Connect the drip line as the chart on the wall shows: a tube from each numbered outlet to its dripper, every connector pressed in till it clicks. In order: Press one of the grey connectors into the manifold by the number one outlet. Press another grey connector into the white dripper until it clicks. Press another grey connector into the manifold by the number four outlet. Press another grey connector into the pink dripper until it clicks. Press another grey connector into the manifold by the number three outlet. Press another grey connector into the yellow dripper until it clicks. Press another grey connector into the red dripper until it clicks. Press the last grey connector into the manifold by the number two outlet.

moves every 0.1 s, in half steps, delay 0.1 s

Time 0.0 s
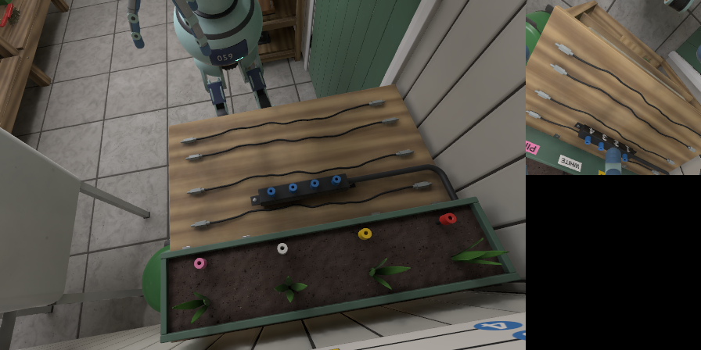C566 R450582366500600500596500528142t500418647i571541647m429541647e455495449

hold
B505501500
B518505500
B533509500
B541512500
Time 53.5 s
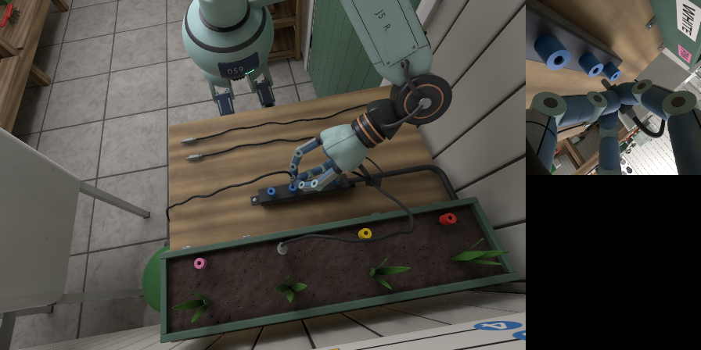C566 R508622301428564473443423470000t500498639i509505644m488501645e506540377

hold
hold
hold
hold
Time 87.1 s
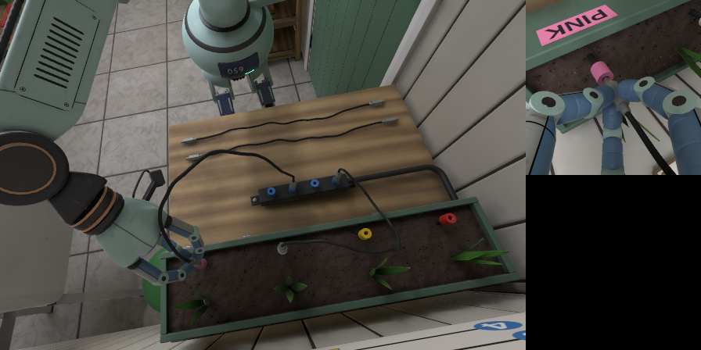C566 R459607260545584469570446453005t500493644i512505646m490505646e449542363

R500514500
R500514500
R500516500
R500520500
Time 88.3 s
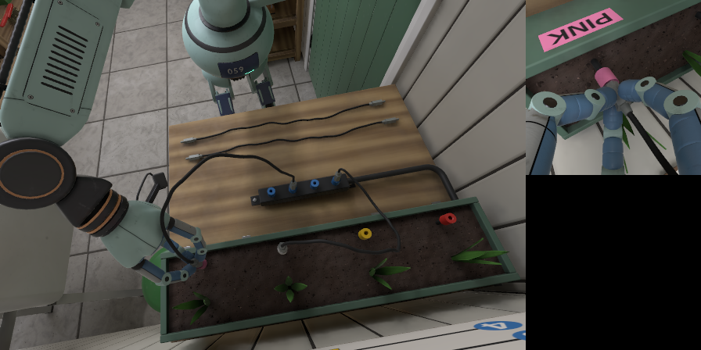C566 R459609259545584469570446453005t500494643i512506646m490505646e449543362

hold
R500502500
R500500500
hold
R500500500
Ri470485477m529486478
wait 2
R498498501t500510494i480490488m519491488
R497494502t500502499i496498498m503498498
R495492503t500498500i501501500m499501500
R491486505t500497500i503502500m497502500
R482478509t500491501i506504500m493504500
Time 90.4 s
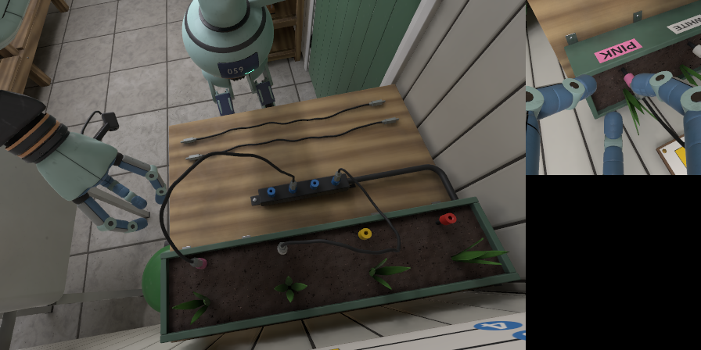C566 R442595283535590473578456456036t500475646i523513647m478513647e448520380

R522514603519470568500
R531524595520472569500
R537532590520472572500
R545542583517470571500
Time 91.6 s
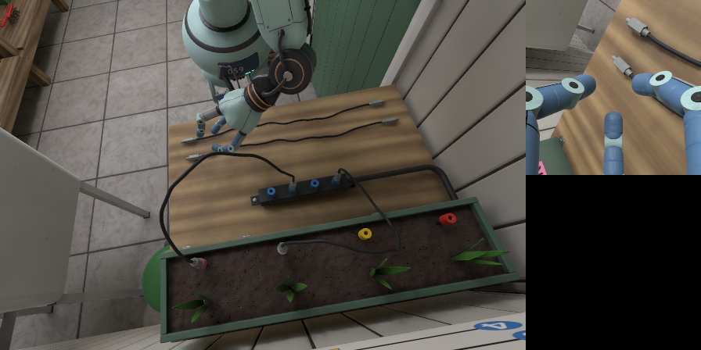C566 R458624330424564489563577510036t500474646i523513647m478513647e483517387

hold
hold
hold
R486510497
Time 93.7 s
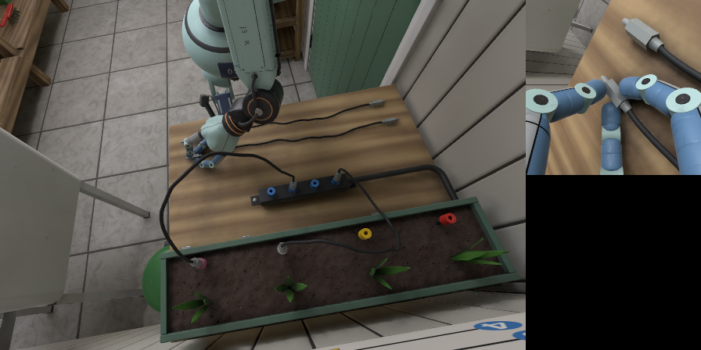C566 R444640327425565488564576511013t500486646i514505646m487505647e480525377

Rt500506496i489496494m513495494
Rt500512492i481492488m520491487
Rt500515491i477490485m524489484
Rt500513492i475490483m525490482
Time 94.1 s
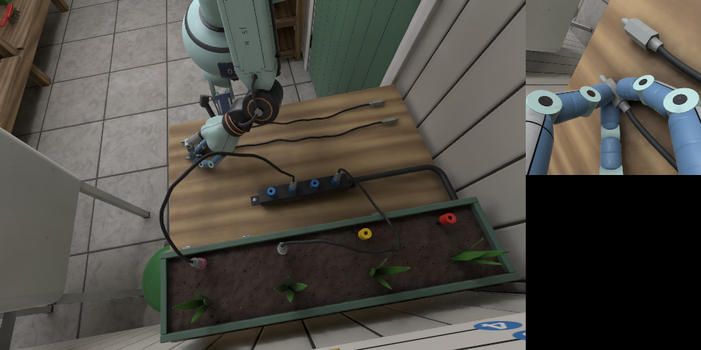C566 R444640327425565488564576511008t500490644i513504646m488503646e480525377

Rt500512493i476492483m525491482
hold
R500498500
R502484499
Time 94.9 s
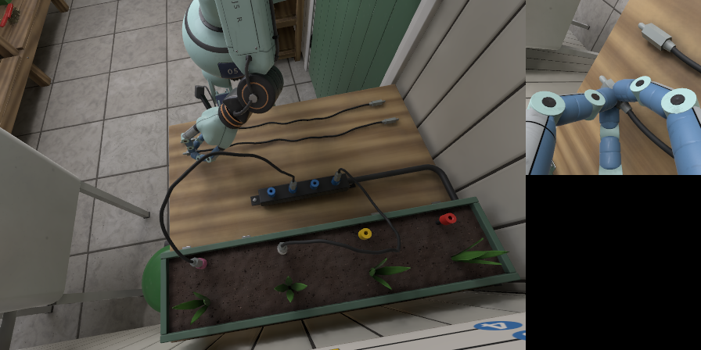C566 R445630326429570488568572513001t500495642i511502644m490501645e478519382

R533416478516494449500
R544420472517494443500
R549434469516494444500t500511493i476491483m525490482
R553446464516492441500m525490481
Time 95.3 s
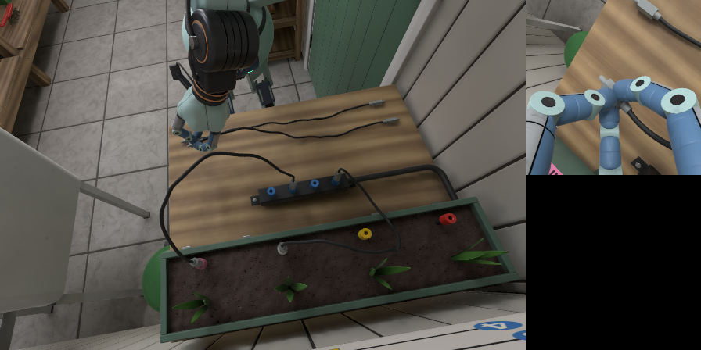C566 R454613322460591495589540523001t500495641i511502644m490501645e471508396

R556456462516492441500i475490482
R560468460516492441500
R562478456516492441500
R565492452516492441500
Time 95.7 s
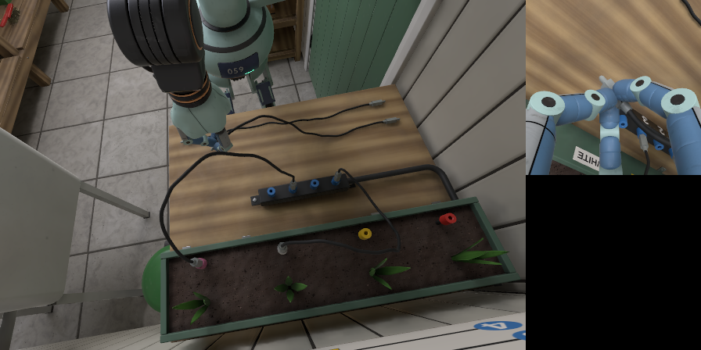C566 R468604314501600506595497531001t500495641i511502644m490501645e467509393

R566506451516492441500
R565528449516494441500
R563548449517494443500
R550566454515494454500
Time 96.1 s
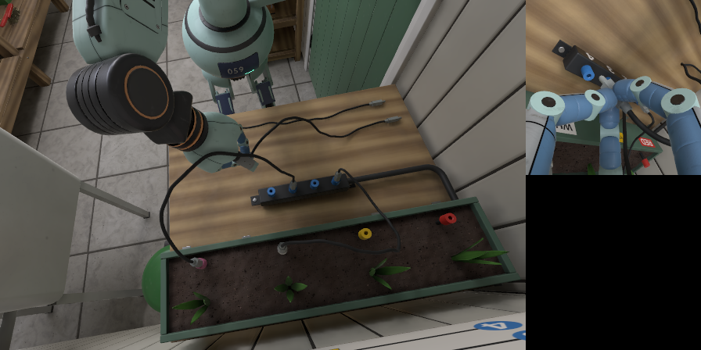C566 R484607304541589519583455533001t500495641i511502644m490501645e463522377

R532570464508496467500
R517560478505500481500
R507544489
R502526496
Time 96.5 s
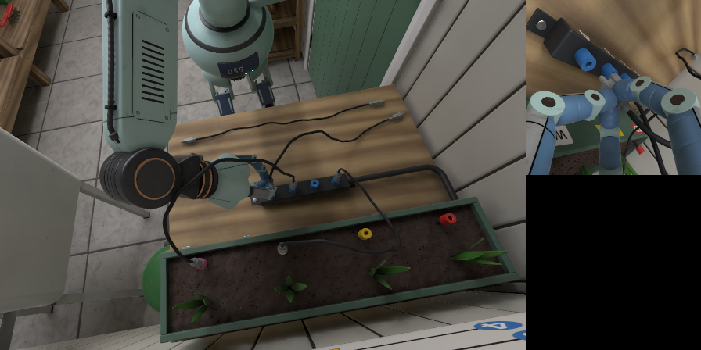C566 R490618297557578525571438532001t500495641i511502644m490501645e460540363

R502510499
hold
hold
hold
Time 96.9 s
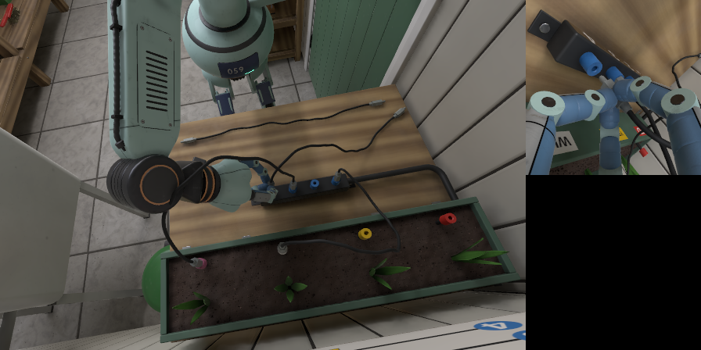C566 R491621297557578525571437532001t500495641i511502644m490501645e460542362

hold
hold
hold
hold
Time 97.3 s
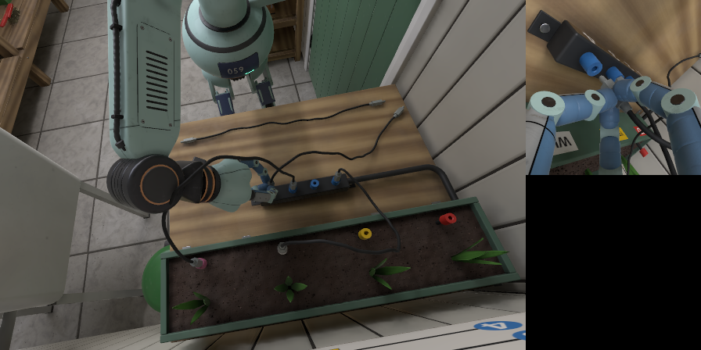C566 R491621297557578525571437532001t500495641i511502644m490501645e460542362

hold
hold
hold
hold
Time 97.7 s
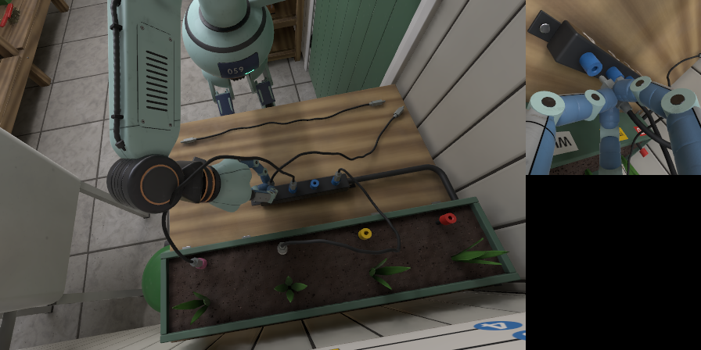C566 R491621297557578525571437532001t500495641i511502644m490501645e460542362

hold
hold
hold
R497504499501500497500
R497506499500500493500
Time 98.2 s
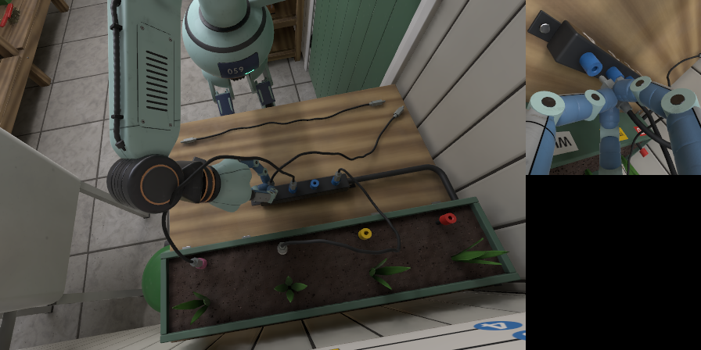C566 R491621297557578525571437532001t500495641i511502644m490501645e460542362

R497508499502500492500
R497508499502500492500
R497510499500500493500
R497510499501500495500
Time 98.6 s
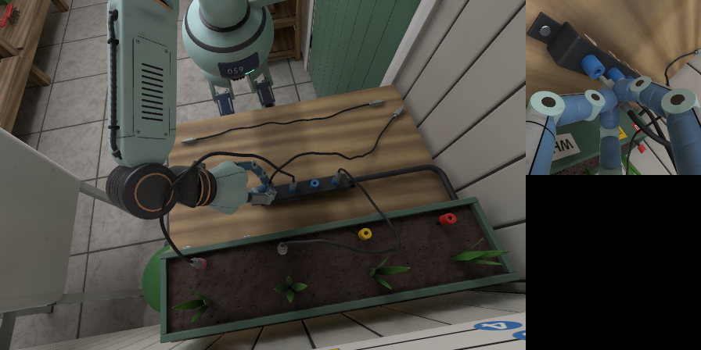C566 R490623297562574526567433531001t500495641i511502644m490501645e459544361

R500510500
R500510500499500498500
R500510500
R500512500
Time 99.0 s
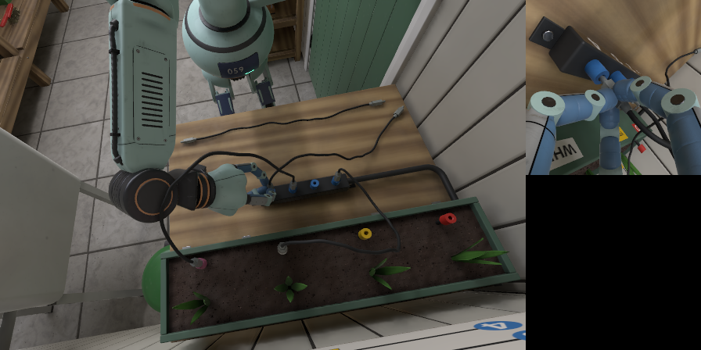C566 R490625297564573526566431531001t500495641i511502644m490501645e458546360

R500514500
R500516500i476490483
R500516500
R500518500t500509494m525489482
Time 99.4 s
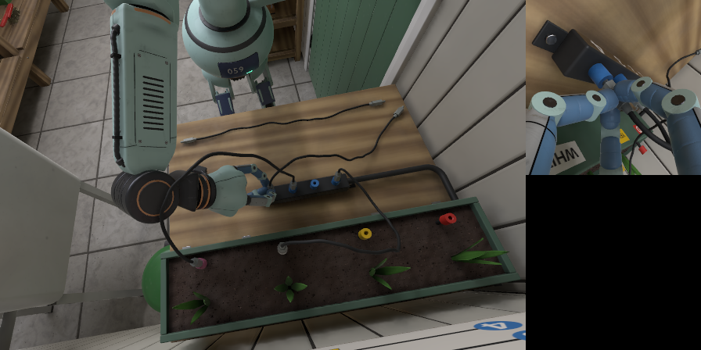C566 R490626297564572526565431531001t500497641i511503644m490502645e458547360

R500520500
R500520500
R500500500
hold
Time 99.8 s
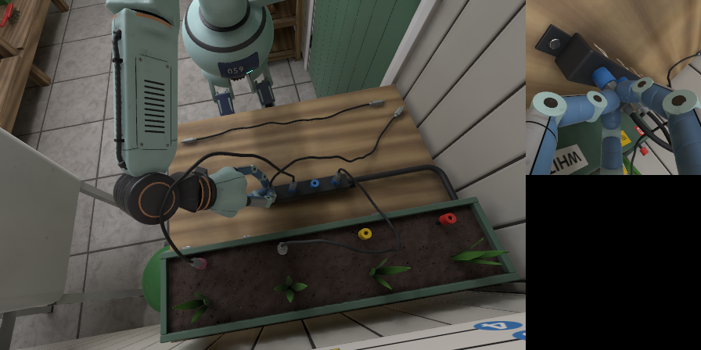C566 R490628297564572526565431531000t500498640i511504644m490503645e458548359

Rt500508495i476489483m525489482
hold
hold
hold
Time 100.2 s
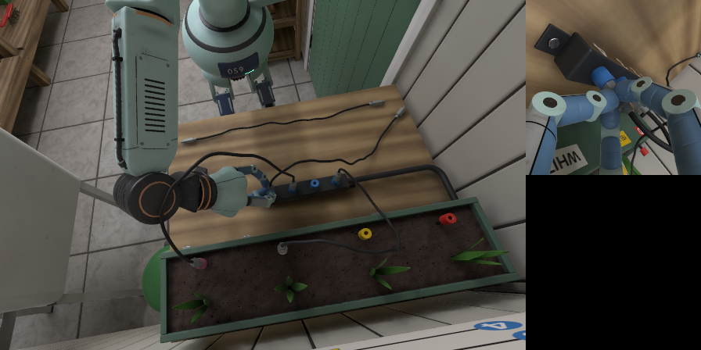C566 R490627297564573526566431531001t500497641i511503644m490502645e458548359

R500498500i477490483
hold
R500498500
hold
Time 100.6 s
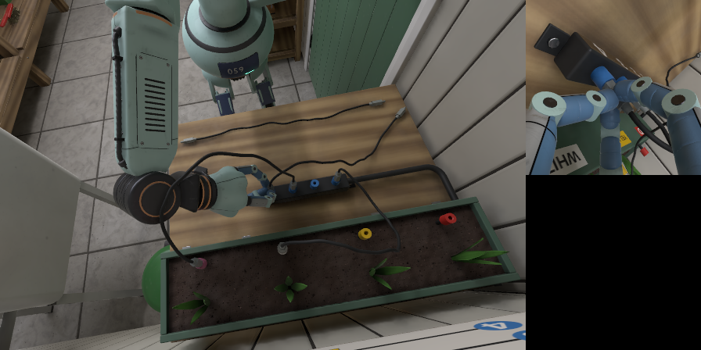C566 R490627297563573526566431531001t500497641i511503644m490502645e458547359

hold
hold
hold
R500498500t500508495i477490484m524490483
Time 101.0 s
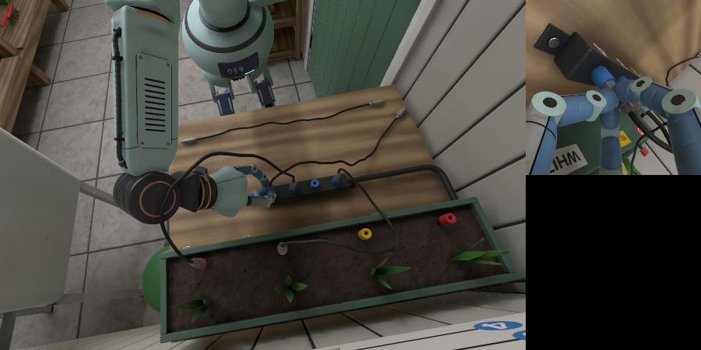C566 R490627297563573526566431531001t500496641i511503644m490502645e458547360

hold
R499496498t500503498i483494489m518493488
R497494499t500491503i496502497m504502497
R493492497t500480505i509509501m490509501
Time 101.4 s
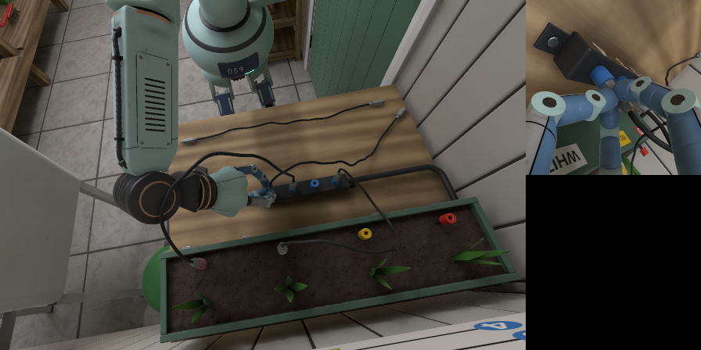C566 R490627297563573526566431531001t500495641i511502644m490501645e458547360

R491490496t500480505i512511502m487511502
R484482500i513511503m486512503
R477474509i507505502m493506502
R472464531i502502501
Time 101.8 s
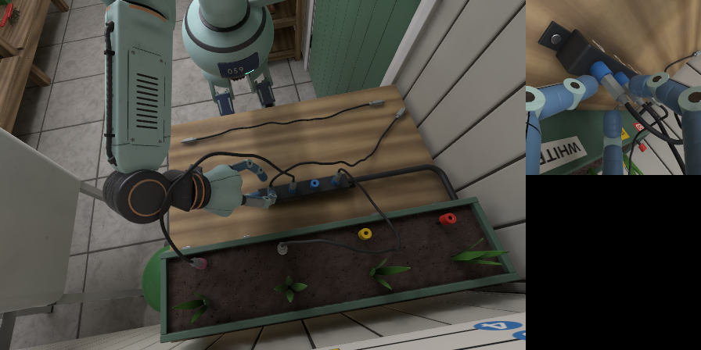C566 R487624296563573526566431531034t500475646i522513646m478512646e457547360

R475458557501500502500t500499500
R497454581511512507500m501499500
R520456595526526517500
R541462592536538525500
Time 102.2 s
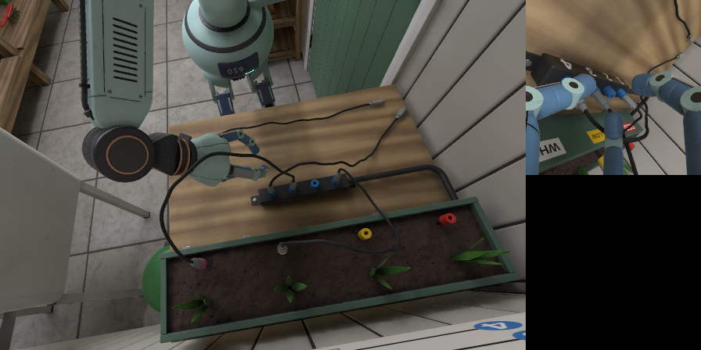C566 R485615310563574526570432522037t500474646i523514647m477513647e456532369

R556470578543546530500
R565476562547548532500
R570480551547550532500
R572484543547550532500
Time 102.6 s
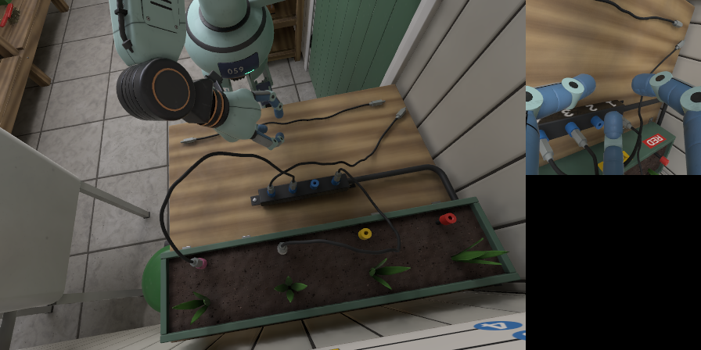C566 R497608327555578529583451475036t500474646i523514647m478513647e464517382

R570488535546550531500
R573492529546550531500
R573494524546550531500
R572496520546550531500
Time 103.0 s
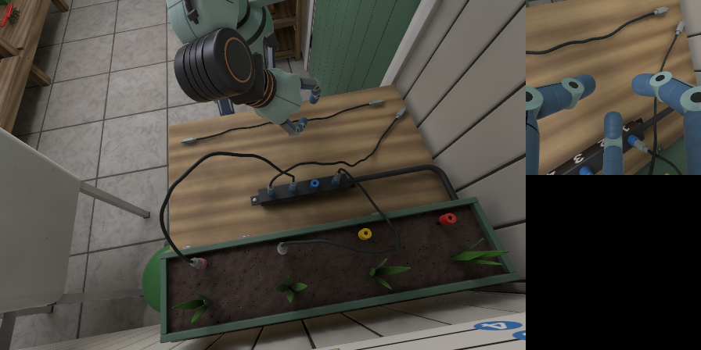C566 R512606335548580536573486433036t500474646i523514647m478513647e471514387

R573500517546552531500
R574504514546552531500
R575504513546552531500
R576508511545550529500
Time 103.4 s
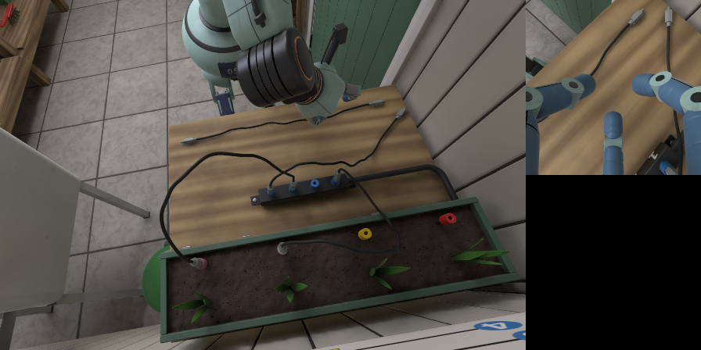C566 R528606339545577546541528413036t500474646i523514647m478513647e478517384

R578512510546552531500
R579520507544552532500
R580524506544552532500
R584534504545550529500
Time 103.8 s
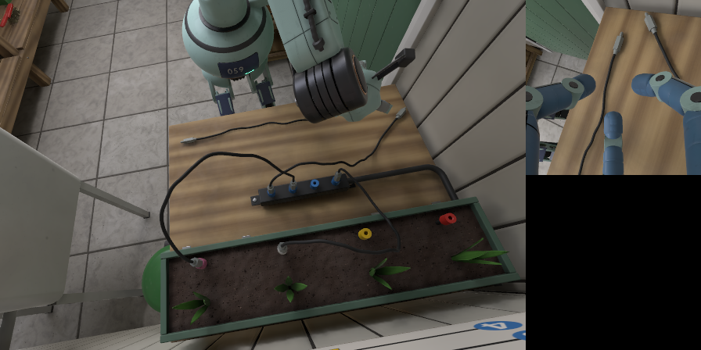C566 R546609341546571553496561421036t500474646i523514647m478513647e486525379

R588546503545552529500
R577556501535540523500
R560560499521526516500
R542552496509514507500
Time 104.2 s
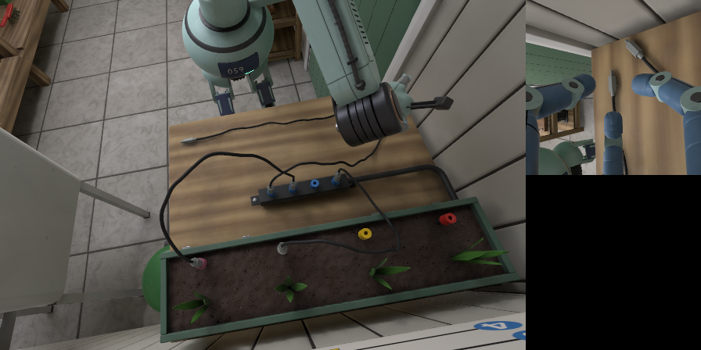C566 R563620342550565558460576449036t500474646i523514647m478513647e495536373

R523540496
R511524498
hold
hold
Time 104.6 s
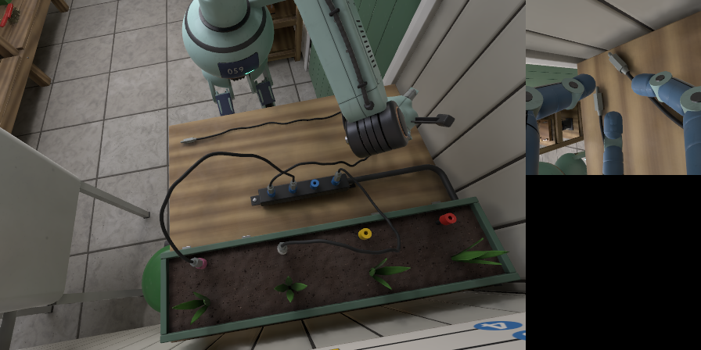C566 R568627341551564557457577452036t500474646i523514647m478513647e499543371

hold
R511512510
R519522521
R525530527
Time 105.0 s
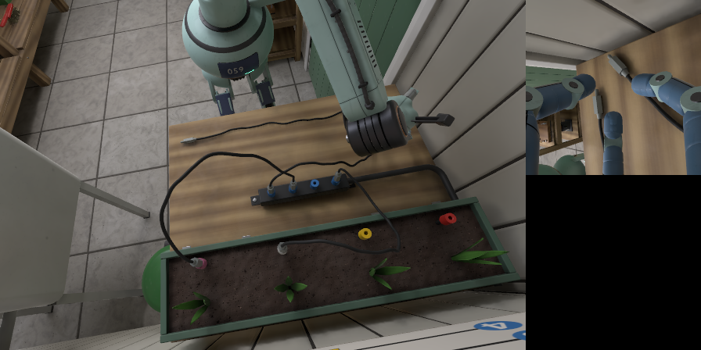C566 R569628342551564557457577452036t500474646i523514647m478513647e499544371

R526532529502500499500
R526534529
R522532524
R518524519
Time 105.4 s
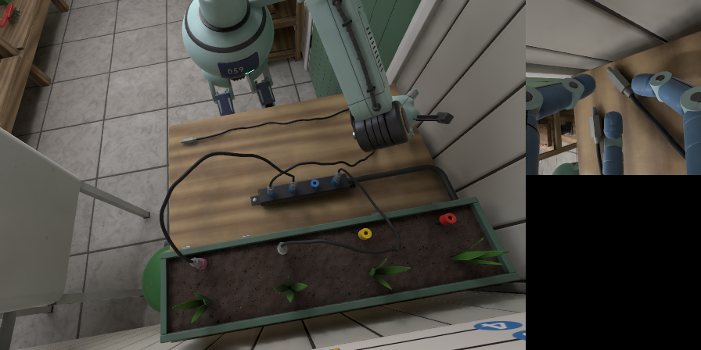C566 R575636349551564557457577453036t500474646i523514647m478513647e503546372

R513516513
R507512508
R503506505
hold
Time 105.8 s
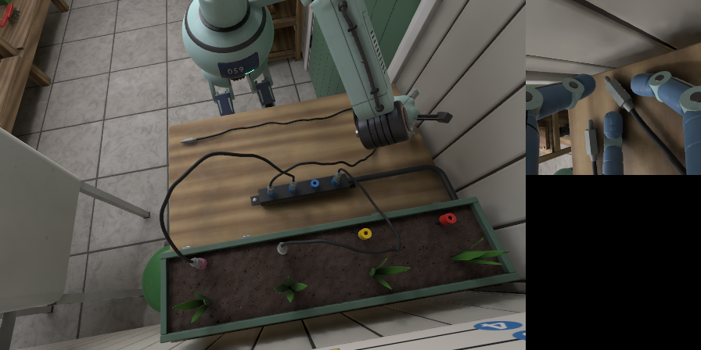C566 R578639351552564557457577453035t500474646i523513647m478512647e505547372

R501502502
Rm499501500
hold
Rt500506500i495498500m505498500
R500508500t500512500i490495500m510495500
R500512500t500512500i489495500m511495500
R502510499t500506500i494498500m505498500
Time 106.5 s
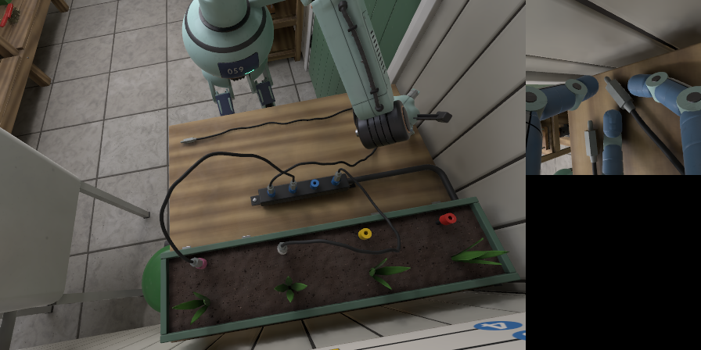C566 R578639352552564557457577453026t500479647i519510646m481509647e505547372

Rt500507497i491497496m509497496
R501504502t500513493i482492489m519492489
Rt500520487i473487480m528487480
Rt500518488i472487478m529487478
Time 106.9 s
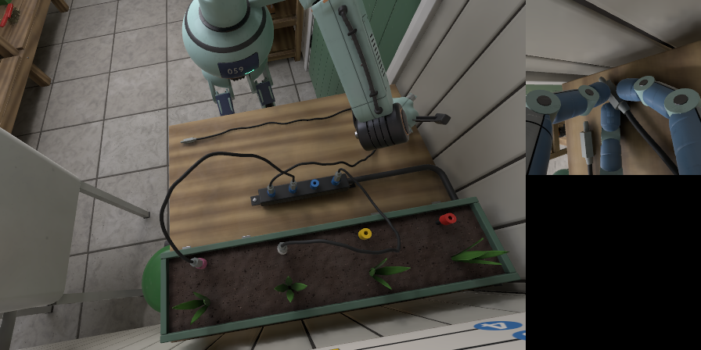C566 R578641352551564557457577453008t500490644i513504645m487504645e505548372

Rt500515491i473490481m528489480
hold
Rt500513492
Ri472490480
Ri473490480m527490480
R500498500t500512492i473491481
R496484498
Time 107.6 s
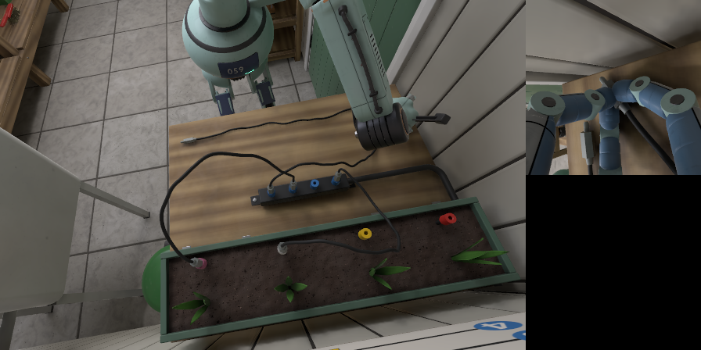C566 R578641352551564557457577453002t500495642i511502644m490501644e505548372

R491464496t500511493m527491481
R483440494497498502500
R474420488491496505500
R463404480478492511500i473492482
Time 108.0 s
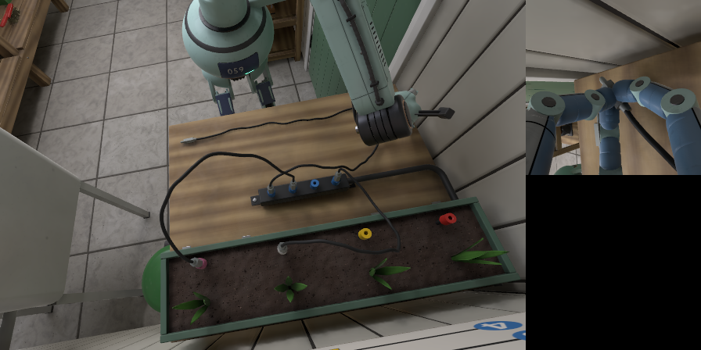C566 R576633351551565557457576452002t500495642i511502644m490502644e503543374

R453394472465488516500
R448396463458484520500
R442398453453482523500t500510494m527492481
R438406446450482525500
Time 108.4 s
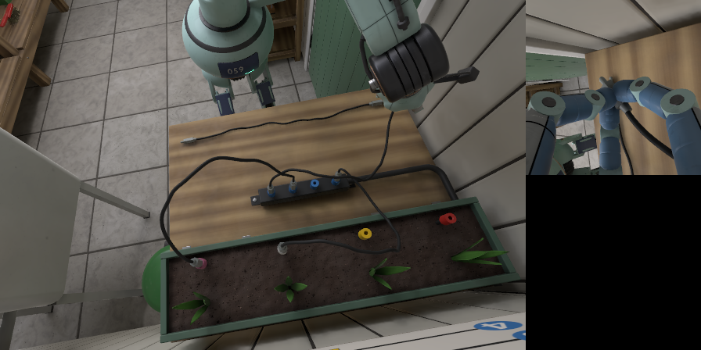C566 R566612345540581544455558433001t500495642i510502644m490502644e496526383

R437418442450482525500t500509495i474493482
R438428435449482523500m526492482
R437438430449482523500
R436450424448482526500t500508495m526493482
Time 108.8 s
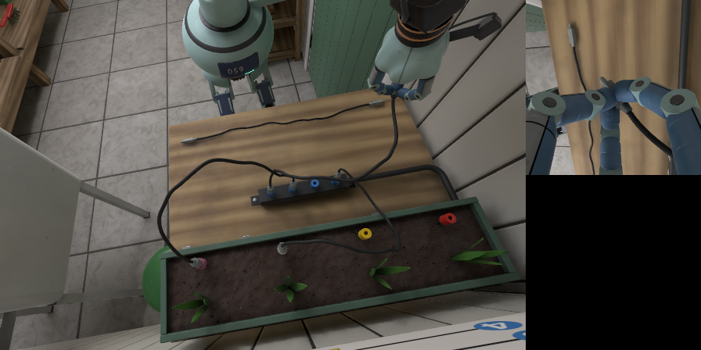C566 R551594331521597513459521411001t500495642i511502644m490502644e490515392

R436458417446482527500i474494483m526493483
R439472409447482525500t500507496
R441484400447482525500i475494483
R449504391449482523500m525494483
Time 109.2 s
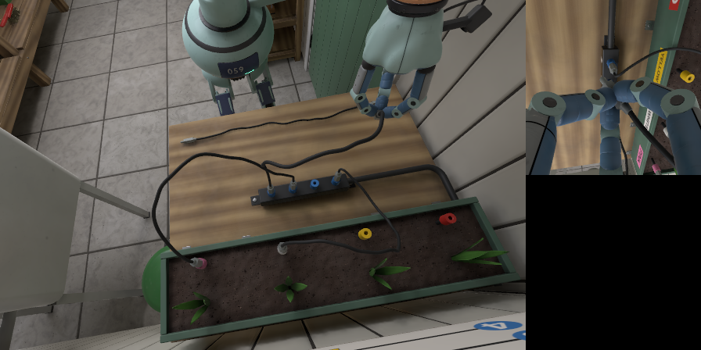C566 R537584312504597477471479407001t500495642i510502644m490502644e487511397

R464524389454484520500t500506496
R485550393462486518500t500506497i475494484
R502568398467488515500
R517568420480494510500t500505497
